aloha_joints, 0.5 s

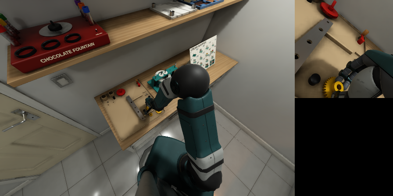R joints -49 37 130 -24 0, 356 358 29, 0 0 -100, 66 75 0, 13, tips 15 29 124, 24 59 125, 6 56 125. Torso joints 704. Base. Head 26 58. Camera 2 203 782, 48 23 -85, 43 -90 0
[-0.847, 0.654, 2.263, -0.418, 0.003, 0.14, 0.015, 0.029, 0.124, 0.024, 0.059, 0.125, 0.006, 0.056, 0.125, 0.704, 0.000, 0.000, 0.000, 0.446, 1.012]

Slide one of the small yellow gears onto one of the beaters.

[-0.785, 0.476, 2.200, -0.178, 0.003, 0.00, 0.016, 0.042, 0.121, 0.022, 0.051, 0.122, 0.005, 0.051, 0.123, 0.704, 0.000, 0.000, 0.000, 0.444, 1.011]
